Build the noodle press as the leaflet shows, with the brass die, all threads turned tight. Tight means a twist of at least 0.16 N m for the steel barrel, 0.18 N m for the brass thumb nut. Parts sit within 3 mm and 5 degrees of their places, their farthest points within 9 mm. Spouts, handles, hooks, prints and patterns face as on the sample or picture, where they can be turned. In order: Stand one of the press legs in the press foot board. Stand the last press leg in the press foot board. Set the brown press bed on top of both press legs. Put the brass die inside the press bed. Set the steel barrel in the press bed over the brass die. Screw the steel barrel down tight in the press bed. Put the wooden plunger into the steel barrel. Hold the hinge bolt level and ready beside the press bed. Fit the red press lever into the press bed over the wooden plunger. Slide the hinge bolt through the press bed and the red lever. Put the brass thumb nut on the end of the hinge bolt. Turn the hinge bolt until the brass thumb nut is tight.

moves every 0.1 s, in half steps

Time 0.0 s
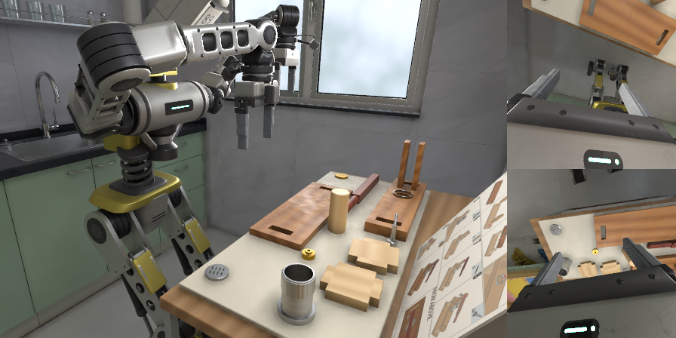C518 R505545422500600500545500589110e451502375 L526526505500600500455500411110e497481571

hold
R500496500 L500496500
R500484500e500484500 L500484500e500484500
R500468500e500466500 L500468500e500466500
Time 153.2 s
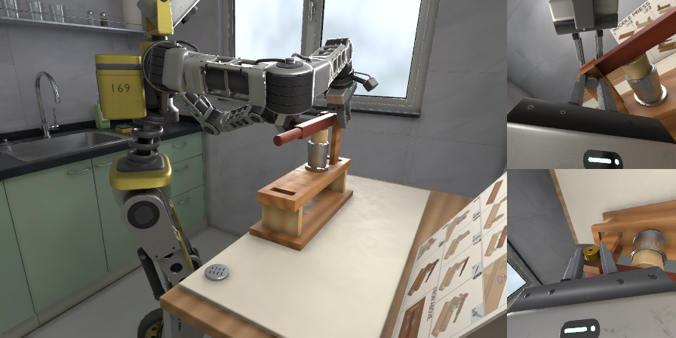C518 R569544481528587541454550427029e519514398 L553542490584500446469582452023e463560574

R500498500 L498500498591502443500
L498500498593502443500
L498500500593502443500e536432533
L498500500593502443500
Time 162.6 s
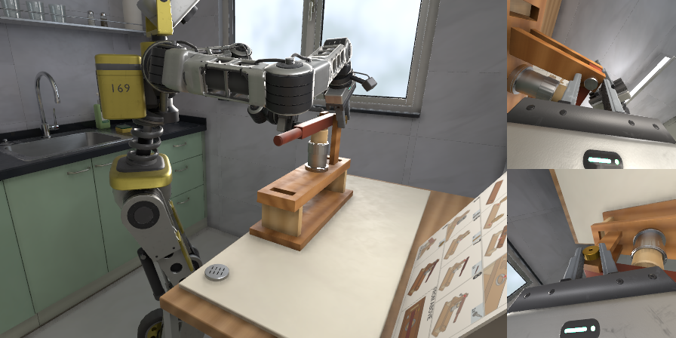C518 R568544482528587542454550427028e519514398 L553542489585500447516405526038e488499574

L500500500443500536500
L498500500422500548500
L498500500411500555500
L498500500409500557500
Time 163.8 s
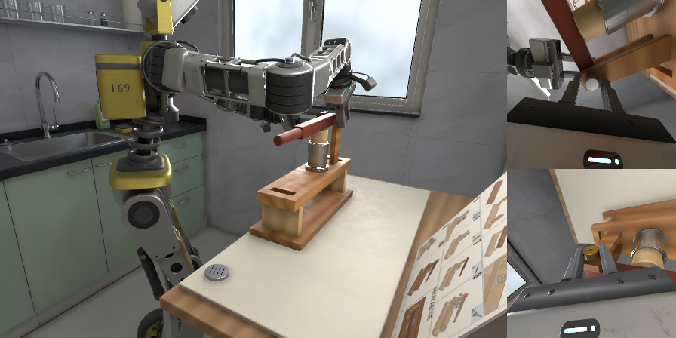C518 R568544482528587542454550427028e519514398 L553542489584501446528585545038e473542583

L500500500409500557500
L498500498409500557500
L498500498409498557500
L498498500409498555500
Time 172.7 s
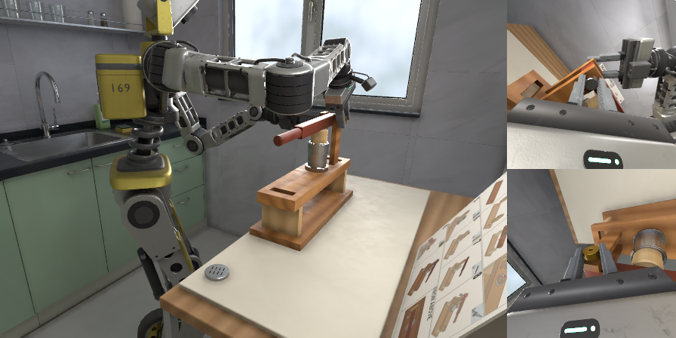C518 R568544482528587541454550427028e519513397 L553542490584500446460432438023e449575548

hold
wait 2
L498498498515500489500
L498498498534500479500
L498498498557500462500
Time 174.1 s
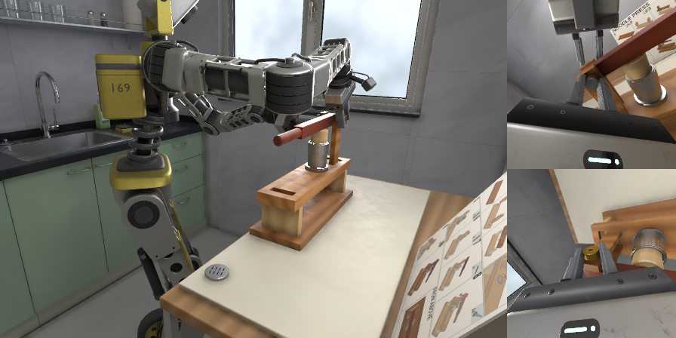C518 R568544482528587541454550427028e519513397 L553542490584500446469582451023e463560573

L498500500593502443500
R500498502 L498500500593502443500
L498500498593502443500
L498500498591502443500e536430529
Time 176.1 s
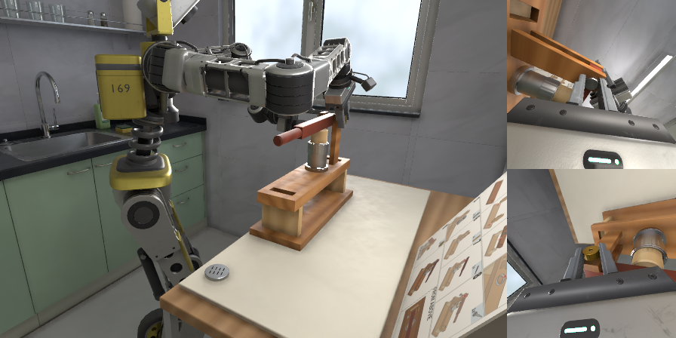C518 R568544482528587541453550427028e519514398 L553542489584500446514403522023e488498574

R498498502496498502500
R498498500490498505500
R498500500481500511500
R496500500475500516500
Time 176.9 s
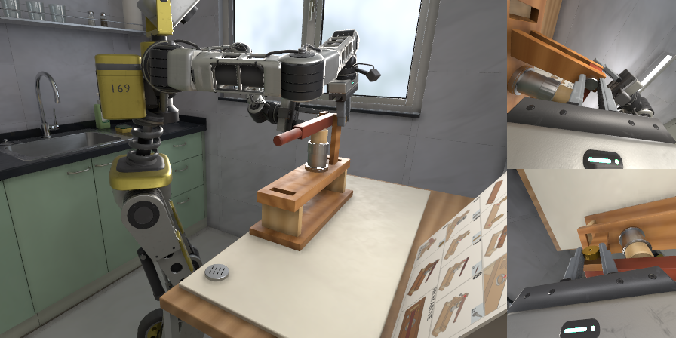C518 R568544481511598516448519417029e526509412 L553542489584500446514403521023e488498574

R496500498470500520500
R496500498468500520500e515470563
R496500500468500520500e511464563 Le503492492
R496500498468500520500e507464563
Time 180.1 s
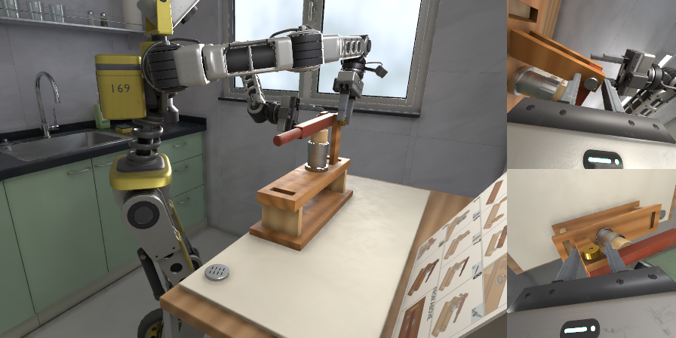C518 R567544481484595473449468420047e530497440 L553542489584500447513403521040e488497573

R500492502 L492500505
R502482504e497482510 L483498513e490510523
R508466501500498498500e493464508 L470492528e479514544
R517452493503498492500e490452497 L459484543
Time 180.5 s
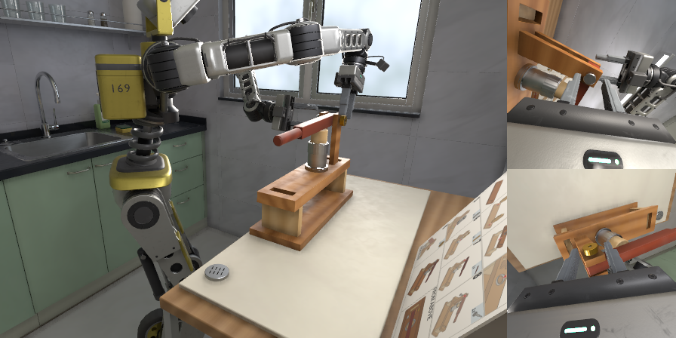C518 R568538481485595473450469419047e529493441 L548541494585500447514403521040e486499578

R524446474509498483500e489446463 L455470561
R526448452514496475500e486452425 L456458573e433482585
R515458437518494469500e479464388 L462448579e419484590
R497468434521492465500e468482365 L466448578e416484580
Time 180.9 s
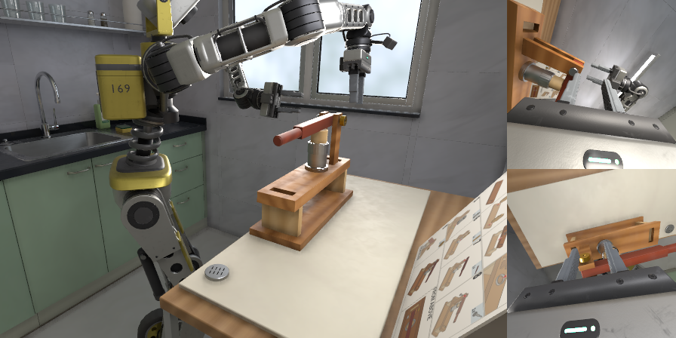C518 R572528470506599484448489415047e526483426 L539531510585500447513403521040e473495595

R475476438521492463500 L476460554e429496561
R452484444521494463500 L485476533
R433492455521494465500 L495490518
R425496460521492467500
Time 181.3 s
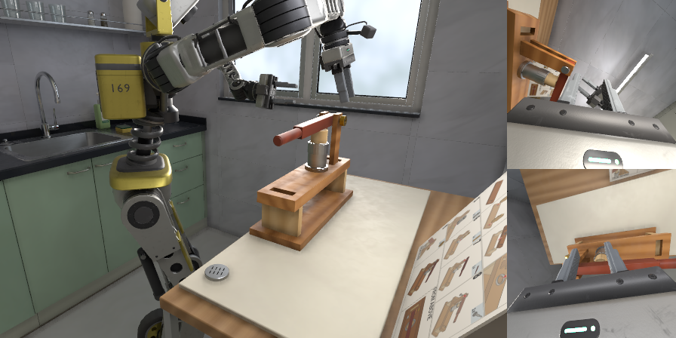C518 R561525459533594501454517413047e515484397 L536527517584500446514403521040e462494604

R438498471514494475500
R459500483509496485500
R481500492
R494502498500500500500
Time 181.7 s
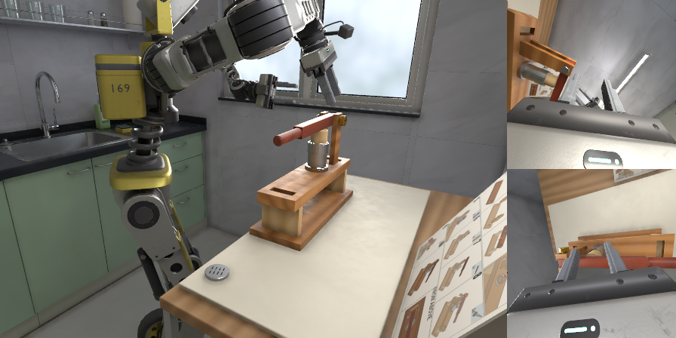C518 R553524455543590507458527413047e506490385 L536527517585500447513403521040e462494604

hold
hold
R503504508502500504500 L505506492
R510510521503500508500 L510512481
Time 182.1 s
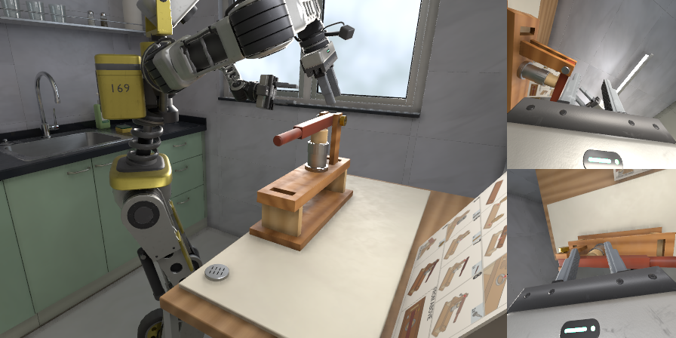C518 R554525456541591508457527414047e506489385 L537527515585500447513403521040e462494603

R521520538505500514500 L519522463
R528526552506502521500 L526532450
R533530561508502523500 L531540440
R535530565508502525500 L531540436
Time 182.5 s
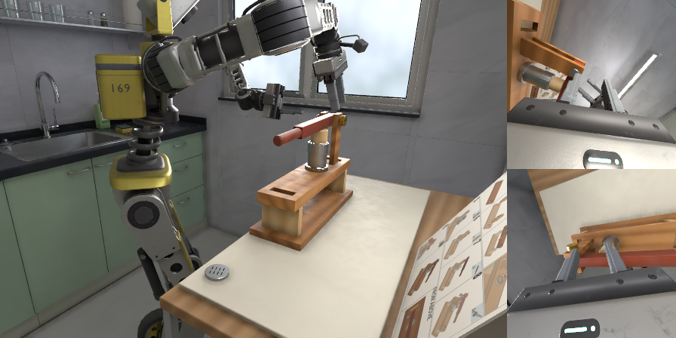C518 R560531468527596512452524415047e514488395 L543535504584500446513403521040e474499595

R533530565508502525500 L531538438
R530526558506500523500 L528536444
R521520542505500514500 L519526459
R512512527503502508500 L512514475
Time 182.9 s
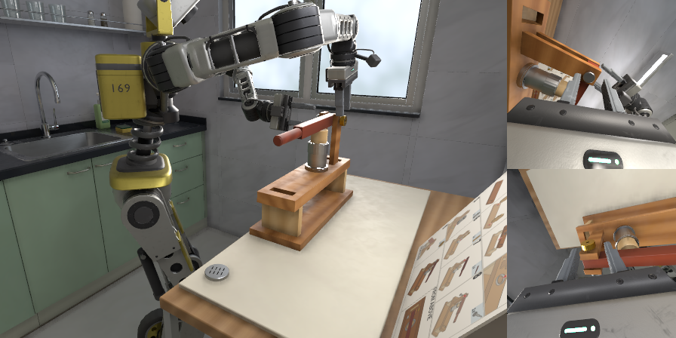C518 R566536479512598516448520417047e522489408 L548541493585500447513403521040e483506584

R505504512 L505506488
hold
hold
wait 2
R502502500 L502500498
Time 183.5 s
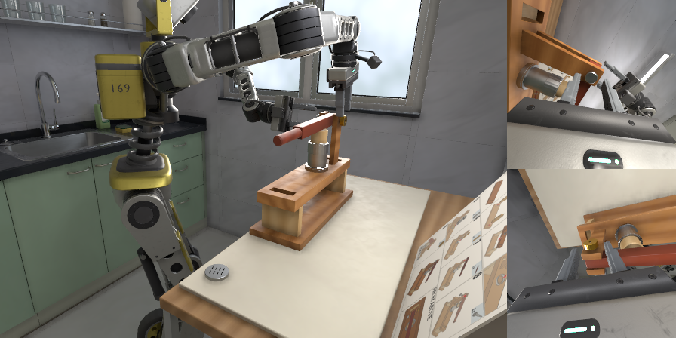C518 R566536480512598516448520417047e523490409 L548542492585500447513403521040e484506582

R502506500 L506500496e505494492
R504512502 L513500493
R504518502 L517500491
R504520502 L517500489498502500500
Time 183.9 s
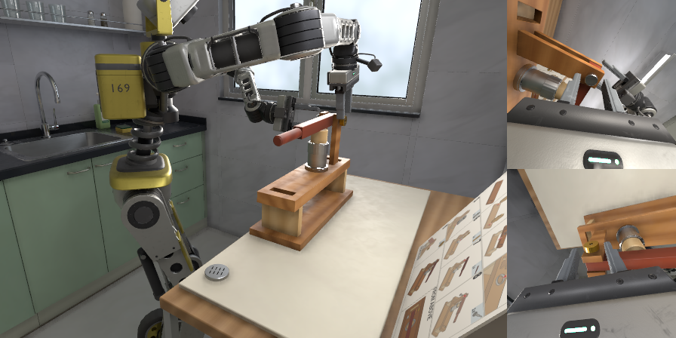C518 R567539480512598516448520417047e523491410 L551542491585500447513403521040e485506580

R502520502 L515500491
R502520504 L508500495500500500500
R502520504
R502512502
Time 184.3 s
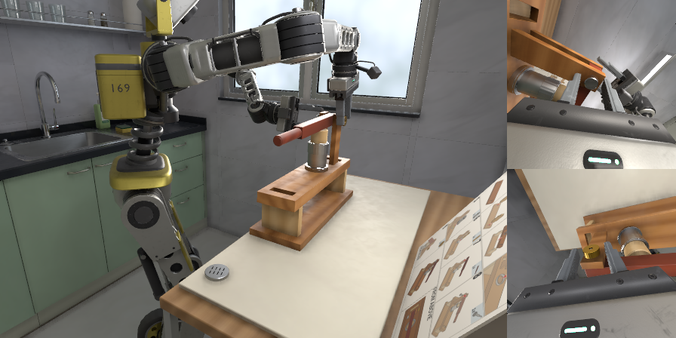C518 R568543481512598516448520417047e524492410 L553542490584500446513403522040e486506579

hold
R500500500
R500500500500500500460 L500500500500500500460
R500500500500500502460
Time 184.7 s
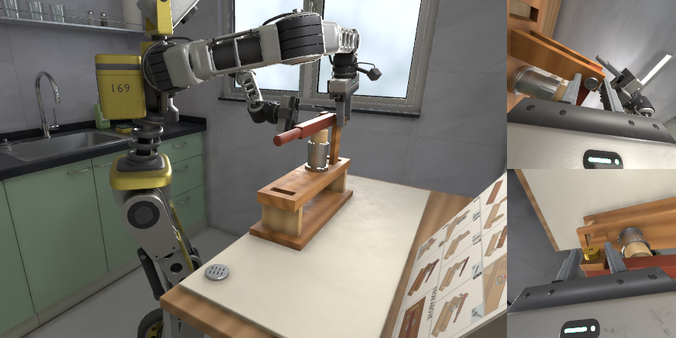C518 R568544481512598516448520417036e524493410 L553542490584500446514403522023e486506579

R500500500500500502464
R500500500500500500500
hold
hold
R500500500496500502500
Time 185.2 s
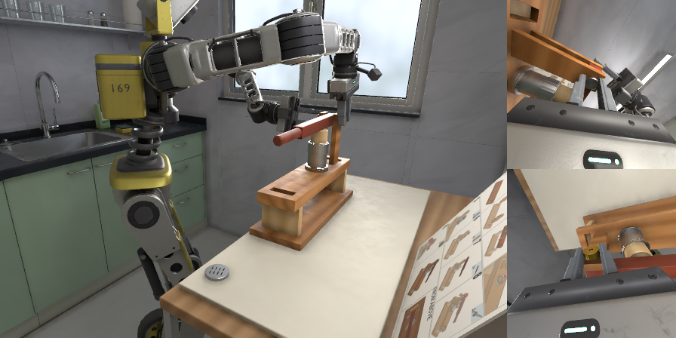C518 R568544481511598516448519417029e524493410 L553542490584500446514403522023e486506579

R500500500492500505500
R498500500485500509500
R498500498479498512500
R498502498475498516500
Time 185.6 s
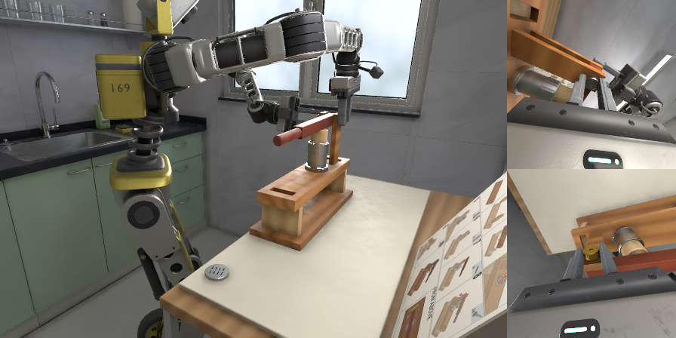C518 R568544481503600504447506415029e526491416 L553542490584500446514403522023e486506579

R498502498475500516500
R500500500481500513500
R500500500487500507500
R500500500492500503500
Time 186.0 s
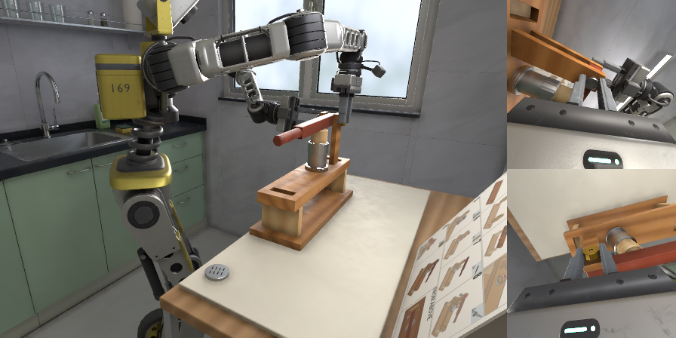C518 R568544481496600493447492416029e528490425 L553542490584500446514403522023e486506579

hold
hold
L500500500500500500515
hold
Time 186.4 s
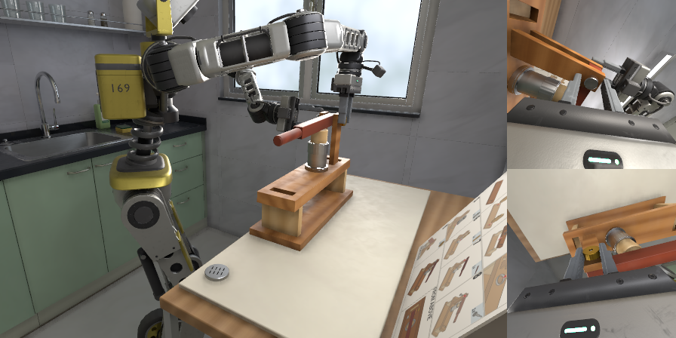C518 R568544481496600492447491416028e528490426 L553542490584500446513403522038e486506579

hold
hold
L500502500498500502500
L500502500483500511500
L500500500464500521500
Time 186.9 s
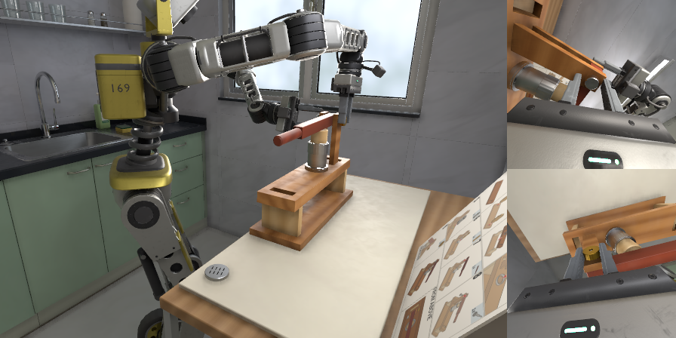C518 R568544481496600492447491416028e528490426 L553542490584500446519407530038e486508579

L500500500439500537500
L500500500416500552500
L502500502407500559500
L500500502405500561500
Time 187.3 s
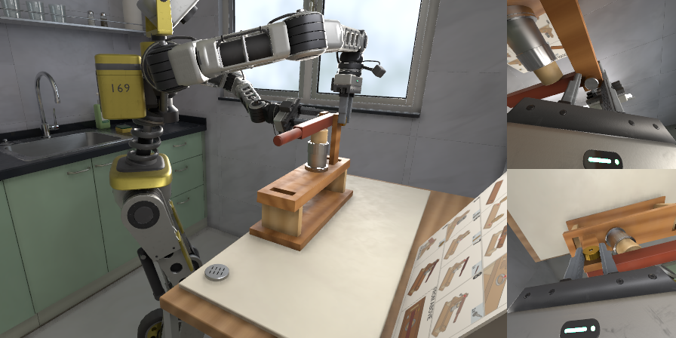C518 R568544481496600492447491416028e528490426 L553542490584500446545445571038e481521584

L500500500403500561500e473570506
L500500500403500559500
L500500500405500559500
L500502500405500559500
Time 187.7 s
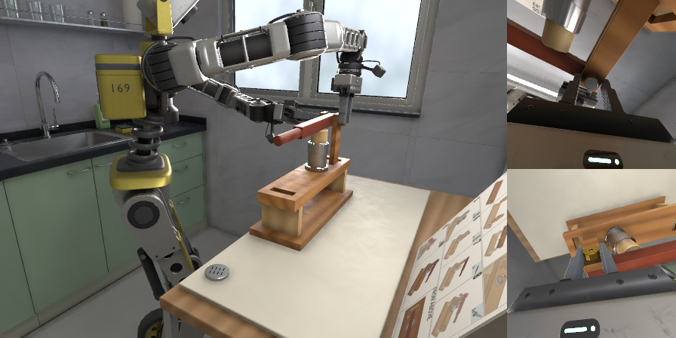C518 R568544481496600492447491416028e528490426 L553542490584500446550538578038e475536584

L498500500405500559500
L498500500405500561500
L500498498405500561500
L500500498405498559500
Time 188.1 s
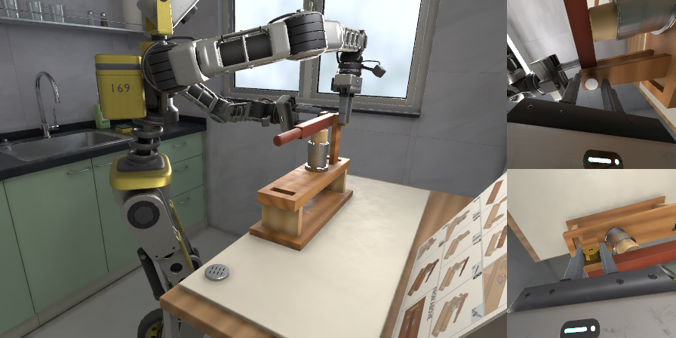C518 R568544481496600492447491416028e528490426 L553542490584500446517595527038e468551580

L500500500405498559500
L500500500405500559500
L500500500405500559500
L500500498405500561500
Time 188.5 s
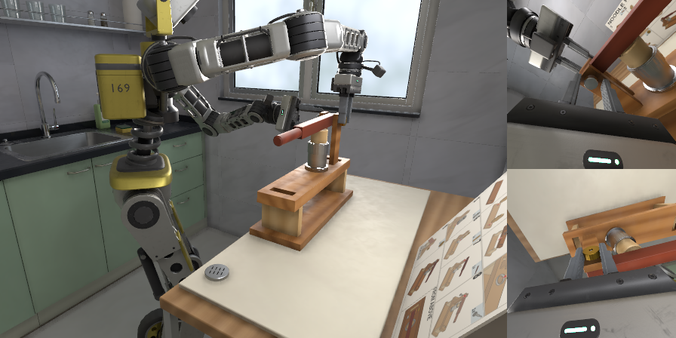C518 R568544481496600492447491416028e528490426 L553542490584500446472586457038e461562572

L498500498405500559500
L500500500409500555500
L500500500430500545500
L500500500454500531500
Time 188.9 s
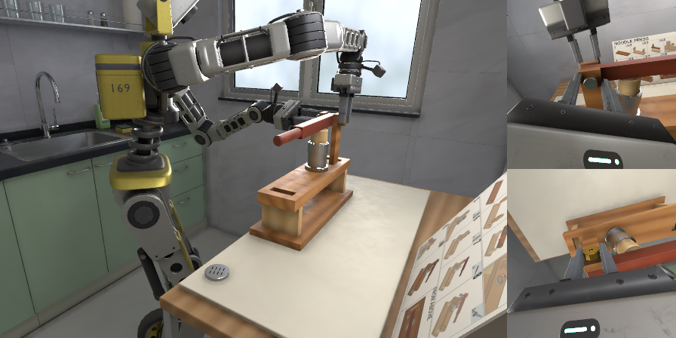C518 R568544481495600492447491416028e528490426 L553542490584500446449532420038e455570562

L500500500477500514500
L500500500494500504462
hold
hold
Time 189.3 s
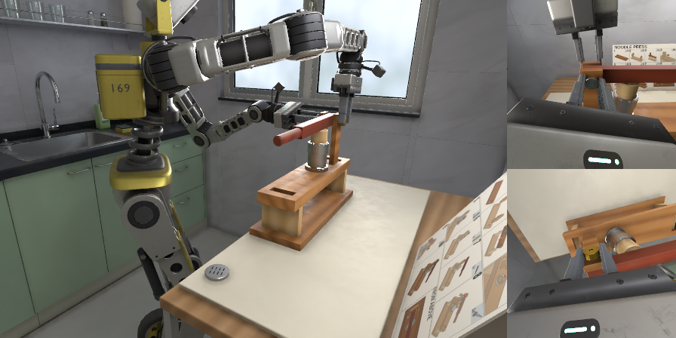C518 R568544481495600492447491416028e528490426 L553542490584500446448525418023e454571560

hold
L498500498504500498500
L498502498517500489500
L498500498536500477500
L498500498563500461500
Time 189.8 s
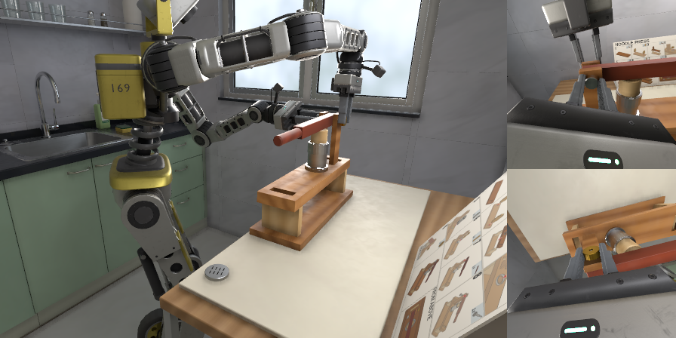C518 R568544481495600492447490416028e528490426 L553542490585500447451538422023e455570561

L498500498586502446500
L498500498599502439500
L498500498599500437500
L498502500599500437500
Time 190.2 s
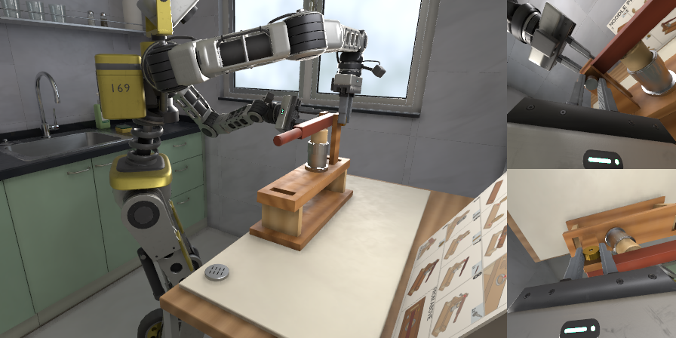C518 R568544481495600492447490416028e528490426 L553542490585500447481593469024e461562572

L500502500599502439500
L500502500597502439500
L502500502595500439500
L502500502597500439500
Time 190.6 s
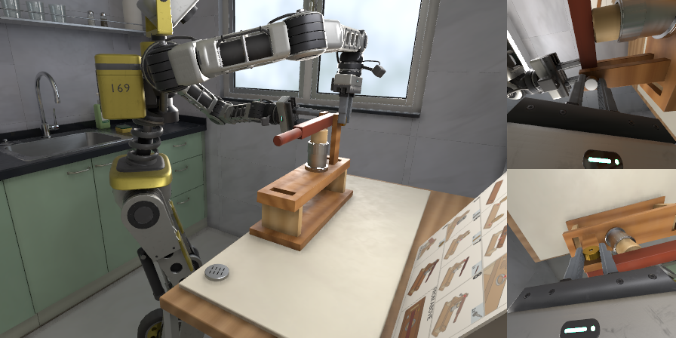C518 R568544481495600492447490416028e528490427 L553542489584500446526588539024e468551580

L502500502597500439500
L500500500597500439500
L500500500597500441500
L500498500597500441500
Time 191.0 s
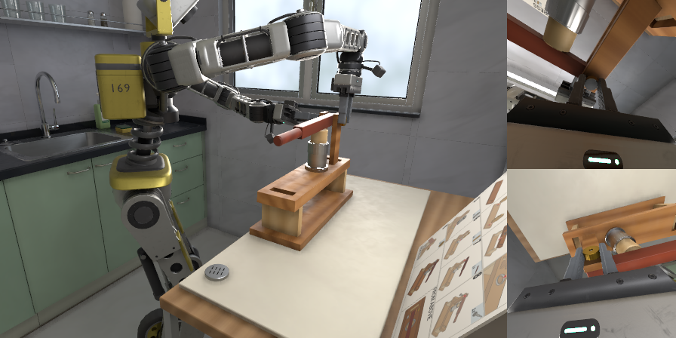C518 R568544481495600492447490416028e528490426 L553542490584500446552522582024e475536584

L500498500595500439500
L500500500595500439500e533418494
L500500500597500439500
L500498498597500441500
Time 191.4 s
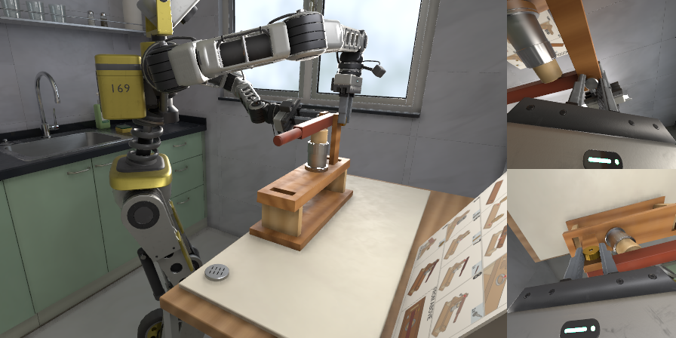C518 R568544481495600492447490416028e528490427 L553542490584499446543441568024e482519583

L500500498593500443500
L502500500572500455500
L502500500548500470500
L502500500525500484500
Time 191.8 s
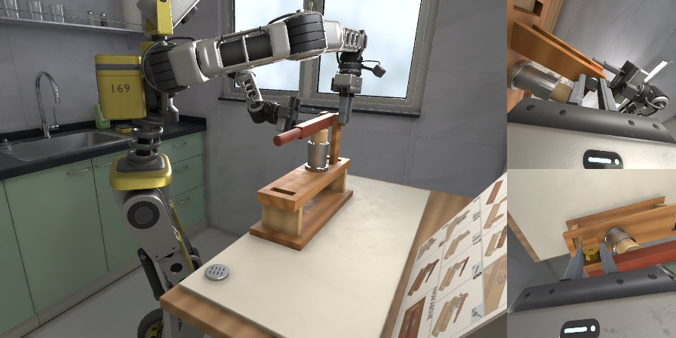C518 R568544481495600492447490416028e528490427 L553542490584499446516405526023e486507579

hold
hold
R500500500498500502500
R500500500494500504500
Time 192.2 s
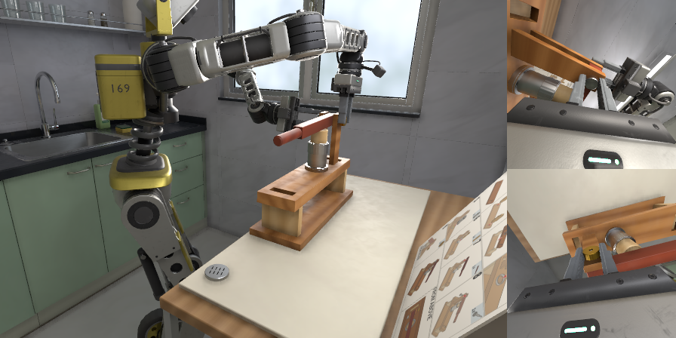C518 R568544481495599491447490416028e528490427 L553542490584499446514403522023e486506579

R500500500487500509500
R498500500481500513500
R498500500479500512500
R498500500481500513500
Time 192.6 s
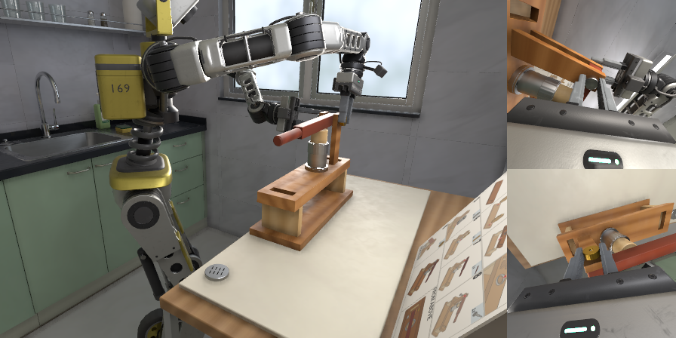C518 R567544480488597479448476418029e529491434 L553542490584499446514403522023e486506579

R498500500485500509500
R500500500489500507500
hold
hold
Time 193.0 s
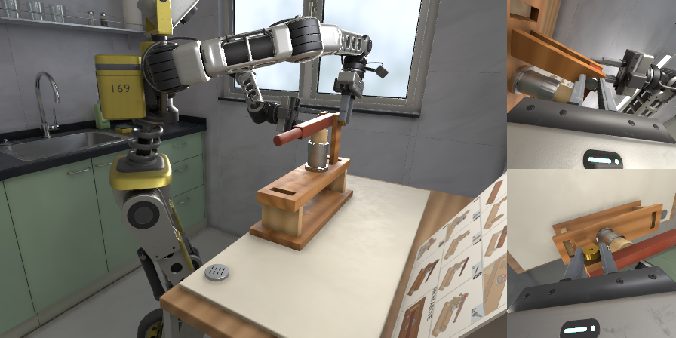C518 R567544480484595474449470420029e529491440 L553542490584499446514403522023e486506579

hold
R500500500498498500517 L500500500502500500517
hold
hold
